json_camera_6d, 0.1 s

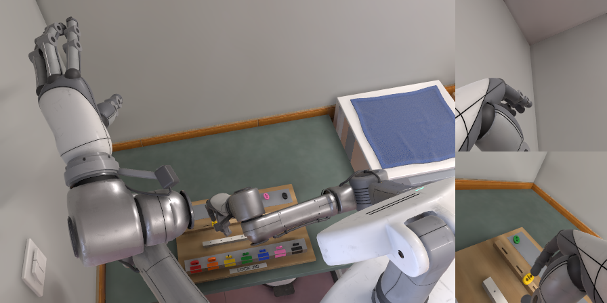R -28 221 1348, -2 72 70, -55 -59 59, 17, tips 16 27 122, 17 74 124, 7 47 80, -11 44 71. L -184 -118 622, -3 -64 77, 44 68 58, 104, tips 9 10 133, 25 -112 135, 6 -113 135, -11 -113 131. Base. Camera 1235, -8 -65 -76
{"right": {"position": [-0.028, 0.221, 1.348], "rotation": [-0.833, 0.374, -0.408, -0.553, -0.591, 0.588], "gripper": 0.017, "thumb": [0.016, 0.027, 0.122], "index": [0.017, 0.074, 0.124], "middle": [0.007, 0.047, 0.080], "ring": [-0.011, 0.044, 0.071]}, "left": {"position": [-0.184, -0.118, 0.622], "rotation": [0.897, -0.354, -0.264, 0.441, 0.682, 0.583], "gripper": 0.104, "thumb": [0.009, 0.010, 0.133], "index": [0.025, -0.112, 0.135], "middle": [0.006, -0.113, 0.135], "ring": [-0.011, -0.113, 0.131]}, "base": [0.000, 0.000, 0.000]}

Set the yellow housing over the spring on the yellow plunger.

{"right": {"position": [-0.033, 0.209, 1.361], "rotation": [-0.889, 0.025, -0.458, -0.344, -0.696, 0.630], "gripper": 0.017, "thumb": [0.015, 0.027, 0.122], "index": [0.017, 0.074, 0.124], "middle": [0.007, 0.047, 0.080], "ring": [-0.011, 0.044, 0.070]}, "left": {"position": [-0.184, -0.118, 0.622], "rotation": [0.897, -0.354, -0.264, 0.441, 0.683, 0.583], "gripper": 0.104, "thumb": [0.009, 0.010, 0.133], "index": [0.025, -0.112, 0.135], "middle": [0.006, -0.113, 0.135], "ring": [-0.011, -0.113, 0.131]}, "base": [0.000, 0.000, 0.000]}
